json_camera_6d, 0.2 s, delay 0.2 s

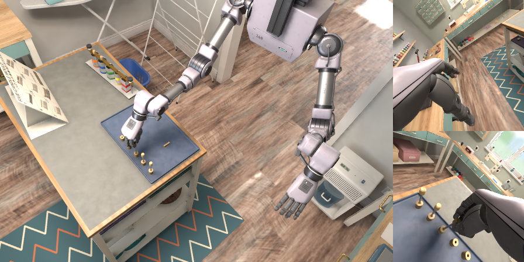R -284 55 1358, -9 57 82, -55 66 -52, 8, tips 15 35 124, 21 58 125, 5 58 125, -12 41 57, -27 39 53. L 336 251 1085, -9 57 82, 62 -61 49, 96, tips 15 12 123, 26 -105 124, 5 -106 125, -16 -106 122, -40 -102 103. Base. Camera 1292, 9 -57 -82
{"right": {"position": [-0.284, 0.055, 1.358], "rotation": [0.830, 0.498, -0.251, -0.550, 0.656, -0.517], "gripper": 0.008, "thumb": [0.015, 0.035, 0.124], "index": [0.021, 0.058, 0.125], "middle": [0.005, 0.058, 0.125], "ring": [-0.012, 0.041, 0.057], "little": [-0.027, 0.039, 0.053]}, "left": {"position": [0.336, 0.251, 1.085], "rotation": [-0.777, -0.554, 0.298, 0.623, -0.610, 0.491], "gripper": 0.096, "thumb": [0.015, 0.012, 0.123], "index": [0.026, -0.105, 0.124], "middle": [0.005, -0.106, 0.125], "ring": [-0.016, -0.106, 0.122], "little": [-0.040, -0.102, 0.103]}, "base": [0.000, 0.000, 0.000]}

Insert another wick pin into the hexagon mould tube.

{"right": {"position": [-0.279, 0.013, 1.299], "rotation": [0.830, 0.498, -0.252, -0.551, 0.657, -0.515], "gripper": 0.000, "thumb": [0.017, 0.051, 0.118], "index": [0.020, 0.049, 0.122], "middle": [0.005, 0.050, 0.121], "ring": [-0.012, 0.042, 0.056], "little": [-0.027, 0.040, 0.051]}, "left": {"position": [0.336, 0.251, 1.085], "rotation": [-0.777, -0.554, 0.298, 0.623, -0.609, 0.491], "gripper": 0.096, "thumb": [0.015, 0.012, 0.123], "index": [0.026, -0.105, 0.124], "middle": [0.005, -0.106, 0.125], "ring": [-0.016, -0.106, 0.122], "little": [-0.040, -0.102, 0.103]}, "base": [0.000, 0.000, 0.000]}
